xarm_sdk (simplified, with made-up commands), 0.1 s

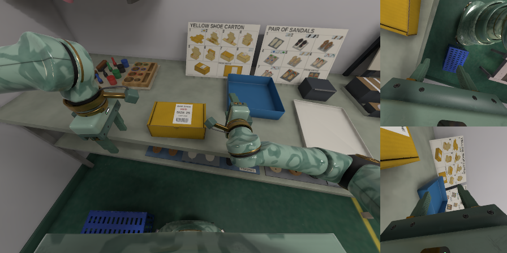R 516 -147 167, 98 -7 -20, 20 -1 98, 66. L 364 205 184, -1 -1 -100, -100 -1 1, 66. Base. Head 0 52. Camera 161 0 496, 61 0 -79, 0 -100 0
right.set_servo_cartesian([516.4, -147.4, 166.9, 101.4, 0.4, 86.3])
right.set_gripper_position(510)
left.set_servo_cartesian([364.2, 205.2, 183.9, 179.4, -0.5, -89.5])
left.set_gripper_position(508)
base.move(0.0, 0.0, 0.0)
head.move(-0.1, 52.1)

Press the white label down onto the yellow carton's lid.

finish()
